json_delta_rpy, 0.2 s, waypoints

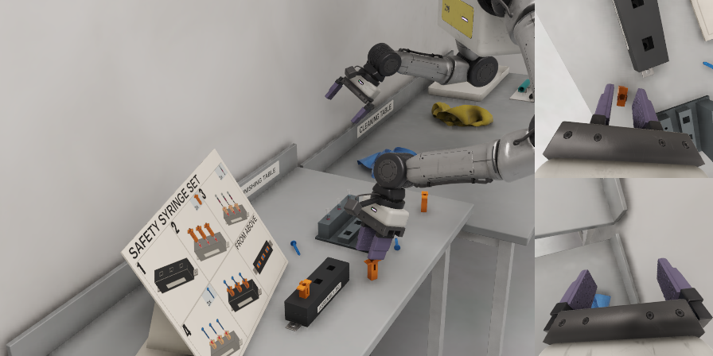R 314 -238 151, 67 0 -74, 58 -62 52, 94. L 384 400 74, 33 14 -93, 38 -93 0, 31. Base. Camera 682 1614 837, -7 -90 -43, -99 10 -5

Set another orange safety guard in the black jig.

{"right": {"position": {"x": -0.1, "y": -0.4, "z": 0.1}}, "left": {"position": {"x": -0.4, "y": 0.5, "z": -19.5}, "rotation": {"roll": 0.0, "pitch": 0.1, "yaw": -0.1}, "grip": 0.29}}
